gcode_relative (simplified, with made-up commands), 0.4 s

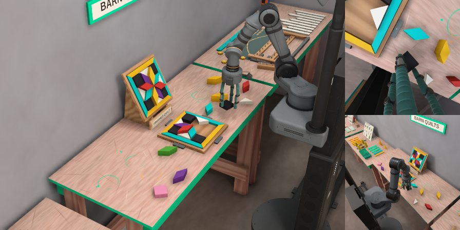R 420 23 84, 0 0 -100, 97 -26 0, 62. Base. Camera -423 1917 1377, 44 -70 -55, -85 -53 0

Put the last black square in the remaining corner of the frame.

G91 G1 X3.6 Y91.5 Z2.0 A0.2 B0.2 C9.5 S57.7
